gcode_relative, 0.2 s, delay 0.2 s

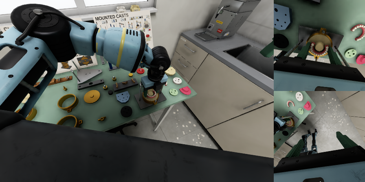R 395 -308 1233, 0 0 -100, 0 -100 0, 110. L 461 -26 935, 1 1 -100, 50 -87 0, 59. Base. Head 8 54. Camera 169 10 1340, 58 8 -81, 14 -99 0

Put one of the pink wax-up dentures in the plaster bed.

T2 G91 G1 X0.0 Y0.0 Z0.0 A0.0 B0.0 C0.0 S51.1
